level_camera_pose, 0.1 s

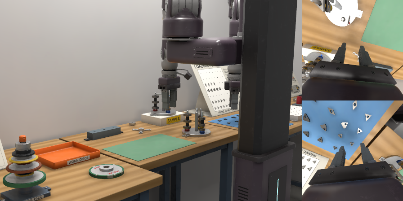R 389 356 1877, -1 100 1, -5 0 -100, 48. L 80 324 1715, 1 100 1, -65 1 -76, 41. Base. Camera 446, 0 17 98, 100 0 0
R597589719499600501495500400048 L520581679501600501435501424041 B500500500

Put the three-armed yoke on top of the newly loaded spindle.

L507586681500600501440501420041
